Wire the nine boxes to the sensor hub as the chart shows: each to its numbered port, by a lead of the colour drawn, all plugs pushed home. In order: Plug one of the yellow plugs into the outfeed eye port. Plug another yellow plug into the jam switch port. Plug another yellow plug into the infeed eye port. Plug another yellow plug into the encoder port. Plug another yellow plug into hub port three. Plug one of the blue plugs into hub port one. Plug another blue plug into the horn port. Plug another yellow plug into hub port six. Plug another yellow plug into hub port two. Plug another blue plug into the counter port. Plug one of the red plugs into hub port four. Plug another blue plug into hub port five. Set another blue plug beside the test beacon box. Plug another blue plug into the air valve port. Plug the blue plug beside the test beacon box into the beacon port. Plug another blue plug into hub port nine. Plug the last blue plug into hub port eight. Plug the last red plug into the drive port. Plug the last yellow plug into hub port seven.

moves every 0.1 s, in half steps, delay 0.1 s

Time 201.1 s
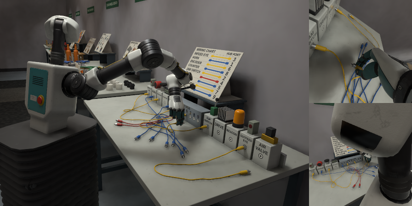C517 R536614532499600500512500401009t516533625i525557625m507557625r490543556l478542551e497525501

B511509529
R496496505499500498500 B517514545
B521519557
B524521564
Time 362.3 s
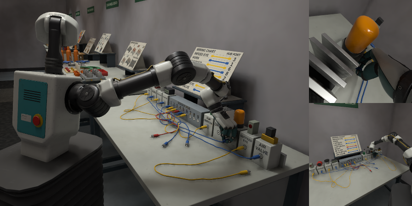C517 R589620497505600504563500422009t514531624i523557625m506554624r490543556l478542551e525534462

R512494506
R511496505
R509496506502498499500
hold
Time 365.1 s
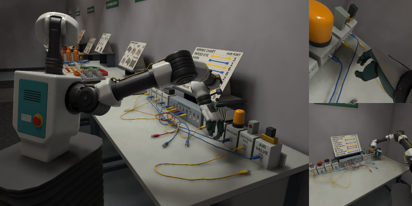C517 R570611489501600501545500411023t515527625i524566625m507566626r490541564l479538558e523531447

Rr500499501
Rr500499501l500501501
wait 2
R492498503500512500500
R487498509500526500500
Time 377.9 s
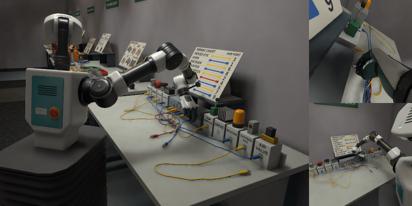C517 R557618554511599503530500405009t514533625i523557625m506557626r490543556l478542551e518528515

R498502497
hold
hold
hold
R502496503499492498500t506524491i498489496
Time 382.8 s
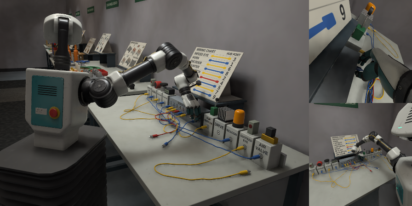C517 R560616556512599504536499407023t514527625i523566625m506566625r490540566l479539559e517528515

R462478488500562503500
R484494501499578506500
R493502507499584506500
R493500507501584504500
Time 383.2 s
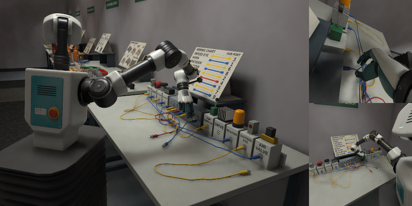C517 R552611553511599500506500400023t514527625i523566625m506566625r490540566l479539559e517528516

R492498506502584503500
R492496503503584505500
R493498505505584504500
R493500505505584504500
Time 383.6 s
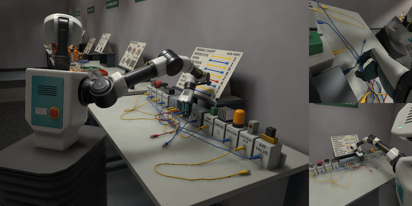C517 R551612555506600495442499418023t514527625i523566625m506566625r490540566l479539559e520537519

R491500504504584502500
R492498503504584502500
R491496504506584501500
R491498504506584501500
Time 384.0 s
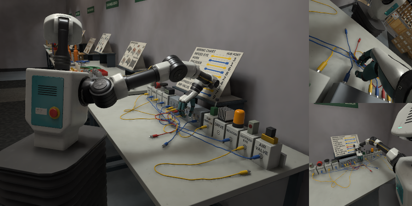C517 R550612556501600495407499464023t514527625i523566625m506566625r490540566l479539559e524542513

R490498502507584500500
R491498501504572499500
R491496501504550499500
R494496502502528499500
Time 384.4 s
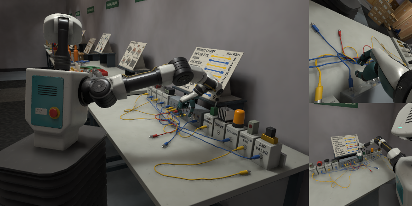C517 R549612557499600499402500520023t514527625i523566625m506566625r490540566l479539559e529543496

hold
R497498500500504500500
hold
hold
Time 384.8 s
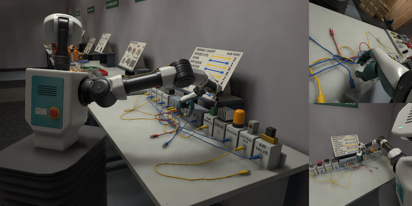C517 R548612558499600500406500533023t514527625i523566625m506566625r490540566l479539559e530544492

hold
B494505495
B484515487
B473525479
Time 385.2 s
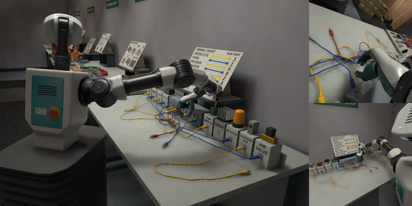C517 R548613558499600500406499533023t514527625i523566625m506566625r490540566l479539559e529544490

B465533472
R490490492 B459539468
B458540466
B460537468
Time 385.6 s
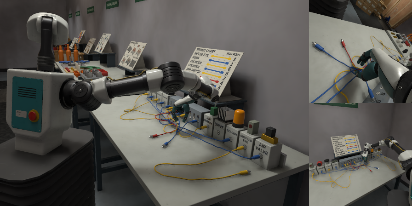C517 R537612534499600500409499541023t514527625i523566625m506566625r490540566l479539559e513544469

B466533471
B474525478
B484515487
hold
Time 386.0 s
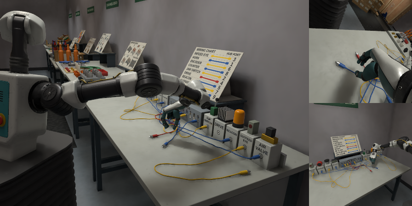C517 R523612511499600500412500548023t514527625i523566625m506566625r490540566l479539559e495544450

hold
hold
hold
hold
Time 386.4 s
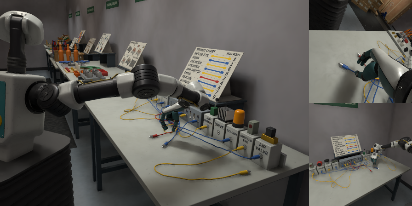C517 R523613510499600500413499549023t514527625i523566625m506566625r490540566l479539559e493544448

hold
hold
hold
hold
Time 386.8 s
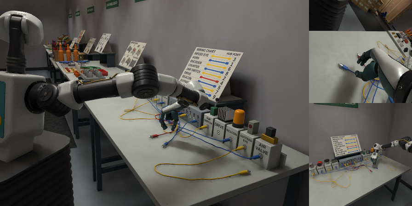C517 R522612510499600500413499549023t514527625i523566625m506566625r490540566l479539559e493544448

hold
hold
R490520485
R482548471
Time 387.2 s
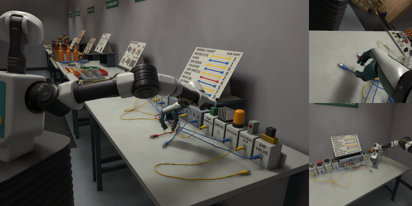C517 R522613510499600500413500549023t514527625i523566625m506566625r490540566l479539559e493544448

R479570463502502499500
R480572465
R485554479
R491532491
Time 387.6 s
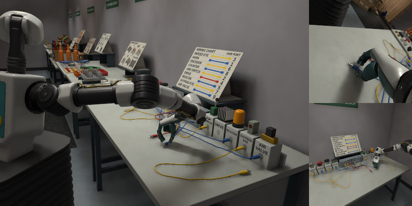C517 R519627503500600500413499550023t514527625i523566625m506566625r490540566l479539559e494551440

R494512499
hold
R498502497500500500500
R498502497t501501500
hold
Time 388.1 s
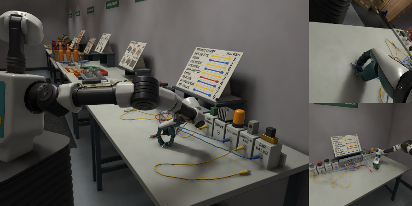C517 R519629503500600500413500550023t515528624i523566625m506566625r490540566l479539559e494552440

Rt500505500i500495500m500495500
hold
Rt500506500i500494500m500495500
Rt500507500i500494500m500495500
Rt500507499i500494500m500495500
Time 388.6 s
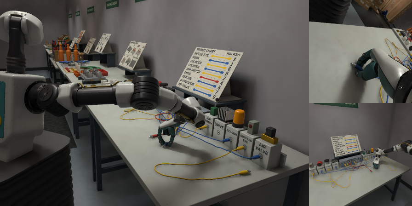C517 R519629503500600500413500550018t515529625i523562626m506562625r490540566l479539559e494552440

Rt500509499i500494500m500495500
Rt500505499i500499500m500499500
Rt501513496i499496498m500496498r500500499
Rt502522493i498492496m499493496r500500497l500500497
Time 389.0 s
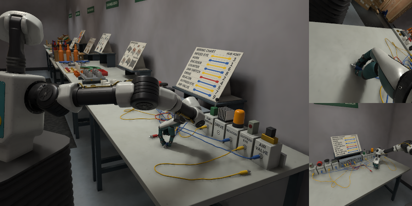C517 R519629503501600500413501550012t515530626i524556626m506557626r490540566l479539559e494552440

Rt503527490i498489495m499490494
R493498497r500500497l501500497
R494492499i498490496m500491496r500500497l501501498
R494478499t503525491l501501498
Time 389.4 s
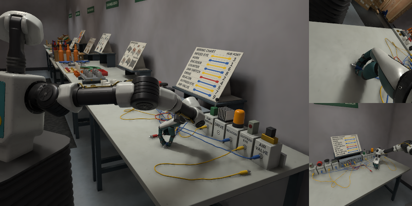C517 R519629503501600500413500550009t515532625i524556625m506556625r490540563l479539557e494552440

R496460498i498489496r500500497l500500498
R495450496m499490495l500500498
R496448498r500501497l500500498
R496456498500496500500
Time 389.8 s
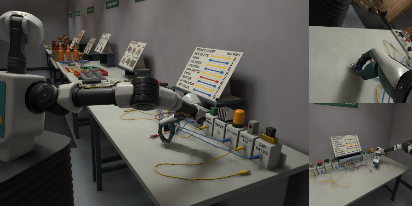C517 R519624503500600500413500550009t515532625i524556625m507557625r490540559l479540554e493552438

R497466500500486500500t503524492l500501498
R496478498500470500500r499501499
R494488499499450498500
R494492499499436498500
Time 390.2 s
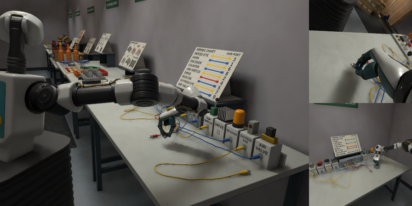C517 R519617503500600501409500541009t515533625i524556625m507557625r490541557l479541551e493548440

R494494499500430500500r500502499l500501500
R496494498500430500500
R496494498500430500500
R496492498500430500500
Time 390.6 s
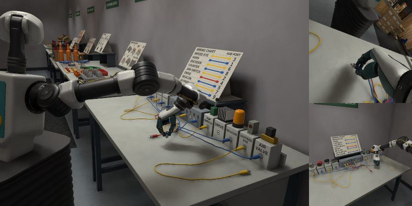C517 R519617503500600500400500502009t515533625i524556625m507557625r490542556l478542551e493542455

R494492499500430500500
R494494499499430498500
R496494501499430498500
R496494498500430500500
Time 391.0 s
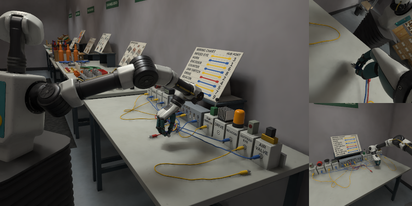C517 R518616503500600500414500448009t515533625i524556626m507557625r490543556l478542551e491538465

R496492498498430501500
R496492498500432500500
R496492501500430500500
R496494501500430500500
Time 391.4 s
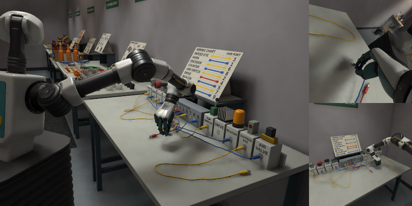C517 R518615503500600500444500417009t515533625i524557626m507557625r490543556l478542551e488533470

R496494498499430498500
R496494498500432500500
R496492498500432500500
R496492501500440500500
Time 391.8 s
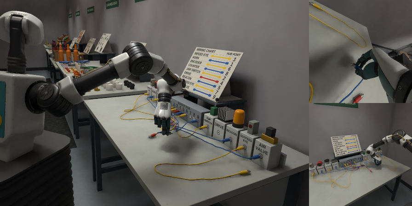C517 R518615503500600500496500400009t516533625i524557626m507557625r490543556l478542551e485527470

R496494501500458500500
R497496500500478500500
R496496498500490500500
hold
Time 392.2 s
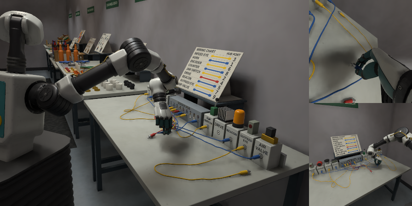C517 R518614503499600500528500404009t516532625i524557626m507557625r490543556l478542551e484523467

hold
hold
hold
B505497503
B514492509
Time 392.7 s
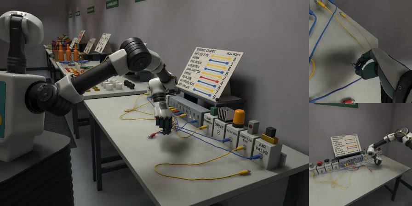C517 R518614503499600500529500404009t516532625i524557626m507557625r490543556l478542551e484523467

B524486515
B532482520
B539478523
B542477526
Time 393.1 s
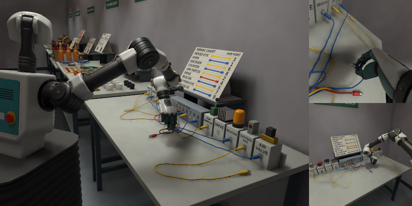C517 R526614518499600500533500406009t515533625i524557626m507557625r490543556l478542551e492524478

B544476527
B542477526
R496494498 B538478524
B533481521
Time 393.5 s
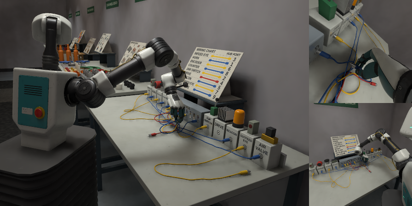C517 R536615541499600499540500408009t515533625i524557626m507557625r490543556l478542551e506523501

R497494495502500499500 B525486516
B516491510
hold
hold
